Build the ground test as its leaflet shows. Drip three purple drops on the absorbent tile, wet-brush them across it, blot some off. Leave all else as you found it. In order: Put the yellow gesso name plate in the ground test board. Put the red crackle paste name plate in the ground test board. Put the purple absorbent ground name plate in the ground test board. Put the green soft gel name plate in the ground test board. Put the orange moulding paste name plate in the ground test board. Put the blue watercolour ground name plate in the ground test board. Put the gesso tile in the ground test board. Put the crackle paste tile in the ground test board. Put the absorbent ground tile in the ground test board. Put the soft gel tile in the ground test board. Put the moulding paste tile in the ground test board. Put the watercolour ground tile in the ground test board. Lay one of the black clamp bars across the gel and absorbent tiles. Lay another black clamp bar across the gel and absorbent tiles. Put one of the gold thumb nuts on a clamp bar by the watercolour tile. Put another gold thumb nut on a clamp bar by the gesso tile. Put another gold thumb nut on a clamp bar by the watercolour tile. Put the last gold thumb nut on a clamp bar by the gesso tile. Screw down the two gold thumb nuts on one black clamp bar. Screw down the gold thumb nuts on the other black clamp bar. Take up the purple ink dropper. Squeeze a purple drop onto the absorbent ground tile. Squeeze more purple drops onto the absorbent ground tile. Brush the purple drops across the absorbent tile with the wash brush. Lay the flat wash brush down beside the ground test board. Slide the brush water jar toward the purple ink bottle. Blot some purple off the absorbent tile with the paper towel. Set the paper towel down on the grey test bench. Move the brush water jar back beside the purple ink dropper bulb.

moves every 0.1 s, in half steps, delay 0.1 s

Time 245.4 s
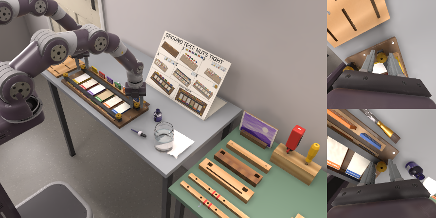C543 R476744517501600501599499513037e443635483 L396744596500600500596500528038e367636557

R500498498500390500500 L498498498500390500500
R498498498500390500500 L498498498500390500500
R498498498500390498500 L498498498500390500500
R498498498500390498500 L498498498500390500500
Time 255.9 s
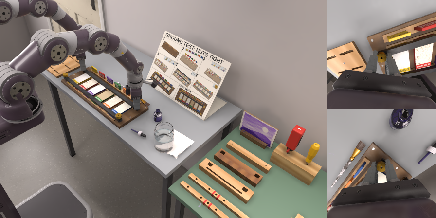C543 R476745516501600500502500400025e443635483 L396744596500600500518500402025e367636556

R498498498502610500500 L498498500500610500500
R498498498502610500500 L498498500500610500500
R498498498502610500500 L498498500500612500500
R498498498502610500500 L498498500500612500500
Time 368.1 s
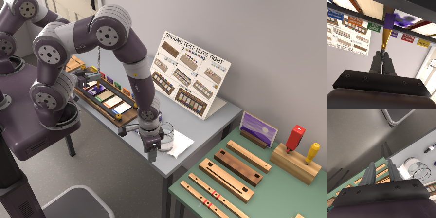C543 R495712415501600500465500594036e472589417 L427724553572523566431511571011e398646526

L494500501
L490500505
L485502511
L483500515
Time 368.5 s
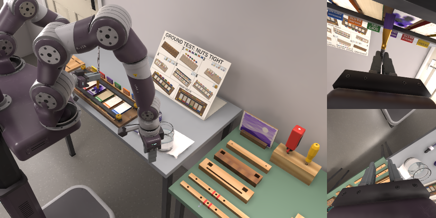C543 R495713415500600500465500594036e472589417 L427724553572524566431511571011e398645527

L483500515
L483500515
L485500515
L485500515
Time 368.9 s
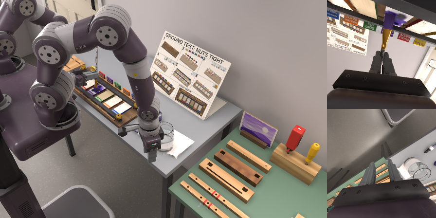C543 R495712415501600500465500594036e472589417 L424725556572524566431511571011e393645531

L485500515
L483500513
L483500507
L484500497
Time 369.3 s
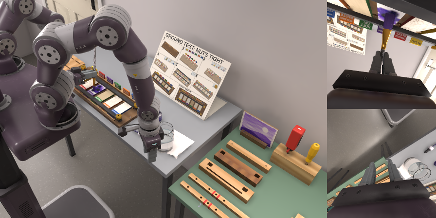C543 R495712415500600500465500594036e472589417 L421725558572524566431511571011e389645535

L489500489
L497500486
L503500484
L508500483
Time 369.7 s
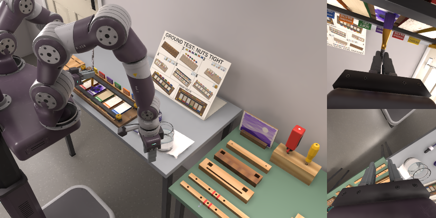C543 R495712415501600500465500594036e472589417 L419725557571523566431510571011e388646534

L512500483
L513500485
L513500487
L511500487
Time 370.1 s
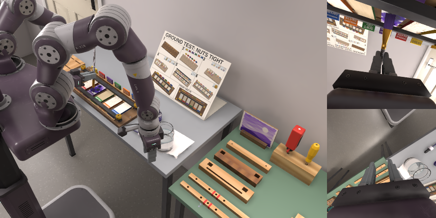C543 R495712415501600500465500594036e472589417 L421725554571524566431510571011e393646531

L511500485
L511500485
L509500489
L505500494
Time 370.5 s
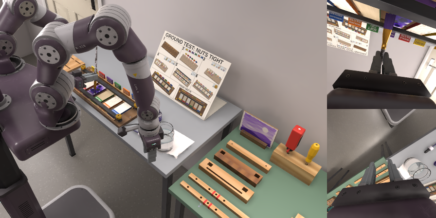C543 R495712415501600500465500594036e472589417 L424725551571524566431510571011e397646527

hold
hold
L500476498498500498500
L506458495490500497500
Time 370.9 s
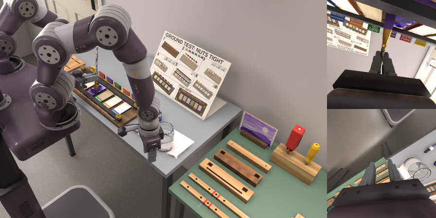C543 R495712415501600500465500594036e472589417 L425724550571524566431510571011e398644525

L528468482468502493500
L547492470447502491500
L561516463430496494500
L569530464422490497500
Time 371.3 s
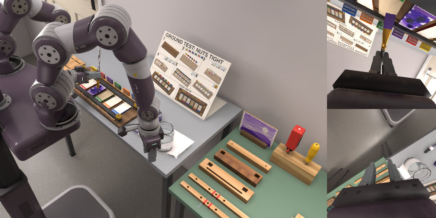C543 R495712415501600500465500594036e472589417 L432720546573538557432533565011e403630522

L579534473421482503500
L584532483423476509500
L592530504426468518500
L592526522432462524500
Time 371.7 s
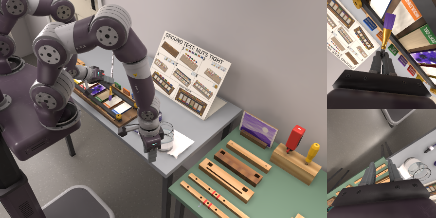C543 R495712415501600500465500594036e472589417 L447727541566564540425557533011e409621518

L580524527437454529500
L566524522443450531500
L553528517451446534500
L543530512457444538500
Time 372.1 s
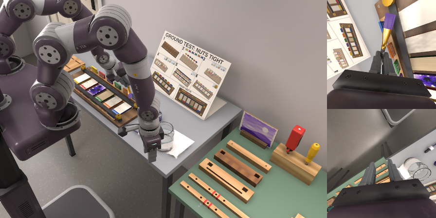C543 R495712415501600500465500594036e472589417 L467734547537591519412541475011e418621521

L536538507461444539500
L530546505469446537500
L518562502481462529500
L506570501491480515500
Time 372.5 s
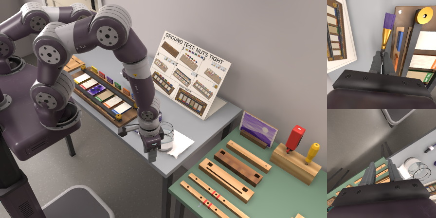C543 R495712415501600500465500594036e472589417 L475741548508600504422509438011e425637523

L498560500
L496538500
L496516500
hold
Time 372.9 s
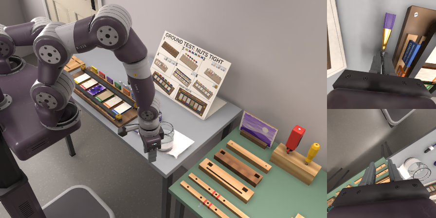C543 R495712415501600500465500594036e472589417 L476753548501600500428501431011e425655523

L496500500
hold
hold
R502500520500498500507 L496500500500500500515
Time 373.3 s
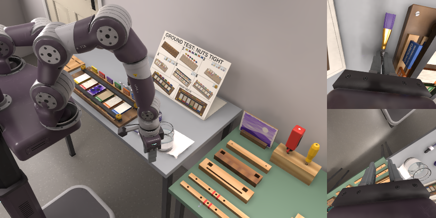C543 R495712415501600500465500594036e472589417 L476754548501600501428501431011e425656523

R508502543500498500519 L496496500
R516504568500496500500 L498474500
R523506586500494500515 L494450503
R525508603500494498500 L468438523500508500500
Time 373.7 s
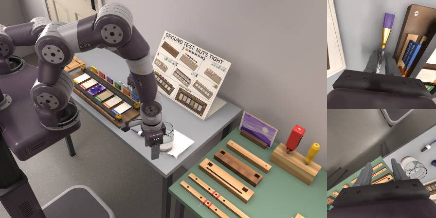C543 R498713423500600500463500593055e473590423 L476752548501600501428501431026e425654523

R528508613502494498514 L436438545500518500500
R528508617502492500500 L411446559500526500500
R528510615502492500510 L396456563500530502500
R523514600502494498500 L387464558500532502500
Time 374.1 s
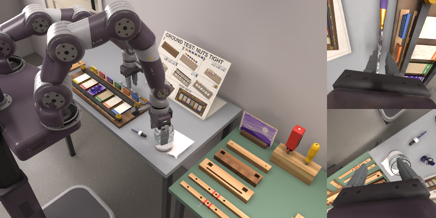C543 R504716446500600499459501591084e476594438 L465740556502600501420502440026e421635529

R519518582504496498500 L381466550500534502500
R510524547 L376466537500534502500
R504526518 L373466525500534502500
R500516504 L371468511500534502500
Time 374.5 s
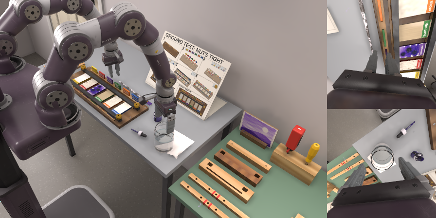C543 R509720463500600500456501590093e478601448 L441733568502600501408502461026e409621537

R498504500 L370472499500534504500
L370474491500532504500
L371476485500532502500
L371474481500530502500
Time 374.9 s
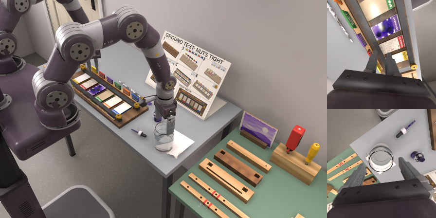C543 R509722463500600500456500590093e479603449 L414727568501600501401501484026e394609541

L371474479500530504500
L371472479500530504500
L371470481500528502500
L371470481500528502500
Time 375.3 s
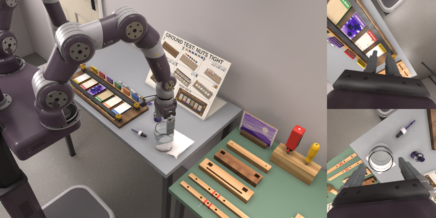C543 R509722463500600501456500590093e479603449 L387722565501600501400501506026e377600541

L373470481500526502500
L383472480498524502500
L395474483498522502500
L419478487500516502500
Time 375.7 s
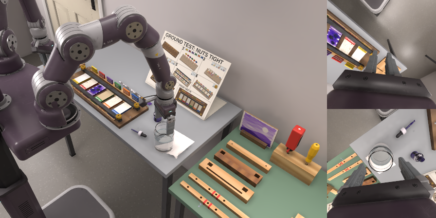C543 R509722463501600501456500590093e479603449 L361716561502600501403501525026e359593539

L447484489500510502500
L472492496500506502500
hold
hold
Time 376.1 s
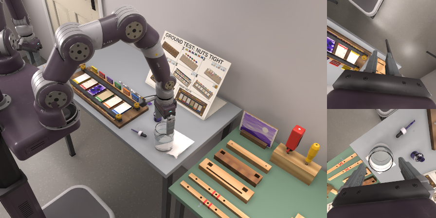C543 R509722463501600501456500590093e479603449 L349713559502600500406501533026e350590536

L498498498
hold
hold
R500498496
